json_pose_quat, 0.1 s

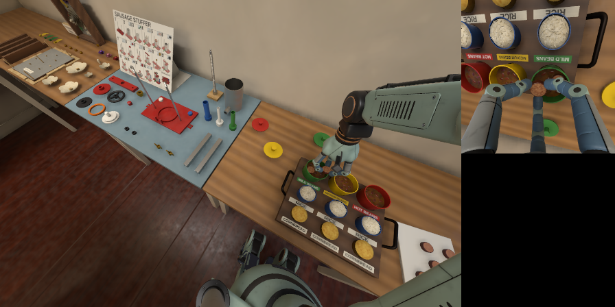R 390 52 108, -12 -19 -97, 49 84 -23, 25, tips 0 -20 146, 17 10 146, -19 10 146. Base. Camera 33 242 613, 42 24 -88, 50 -87 0
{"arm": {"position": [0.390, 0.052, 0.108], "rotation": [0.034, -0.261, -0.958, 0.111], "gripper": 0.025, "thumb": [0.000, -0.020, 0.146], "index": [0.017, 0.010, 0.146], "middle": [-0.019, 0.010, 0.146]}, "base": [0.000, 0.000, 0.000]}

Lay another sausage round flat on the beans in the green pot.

{"arm": {"position": [0.391, 0.052, 0.100], "rotation": [0.034, -0.261, -0.958, 0.117], "gripper": 0.010, "thumb": [0.000, -0.015, 0.144], "index": [0.009, 0.006, 0.142], "middle": [-0.012, 0.006, 0.143]}}
